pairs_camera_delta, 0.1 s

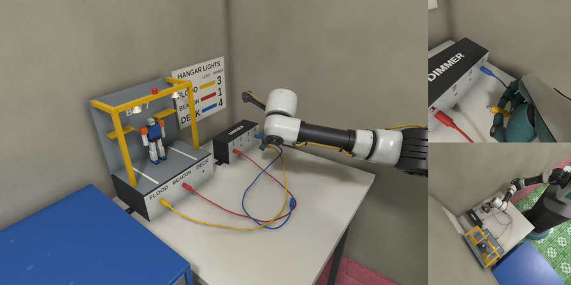R 164 18 850, -25 79 56, 54 -36 76, 1, tips 18 35 106, 19 56 108, 6 45 63, -10 43 56, -22 41 51. Base. Camera 497, -7 -87 -48

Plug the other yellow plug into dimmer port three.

position x=+18 y=+2 z=+30 rotation rx=-0.5 ry=+3.9 rz=+2.3 grip=-1 thumb thumb_x=+1 thumb_y=+12 thumb_z=-6 index index_x=+2 index_y=-12 index_z=-7 middle middle_x=+0 middle_y=-1 middle_z=+1 ring ring_x=+0 ring_y=+1 ring_z=+0 little little_x=+0 little_y=+0 little_z=+0
